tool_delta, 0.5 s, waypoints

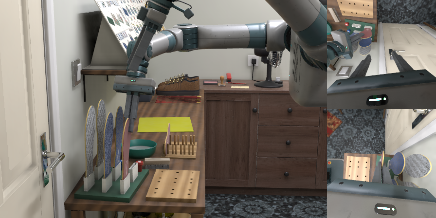R -115 414 1541, -13 91 -38, -98 -6 20, 4. L -88 188 1411, -43 90 0, 10 4 -99, 81. Base. Camera 1446, 0 22 98, 100 1 0

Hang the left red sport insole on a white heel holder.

R497500507500499500496 L500500500499500500500 B500500500
